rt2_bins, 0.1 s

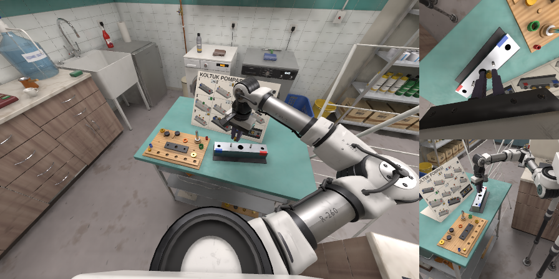R 661 -103 1010, 0 1 -100, 61 79 1, 13. Camera 248 2 1463, 66 1 -75, 2 -100 0

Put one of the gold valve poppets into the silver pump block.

0 128 109 128 128 128 128 255
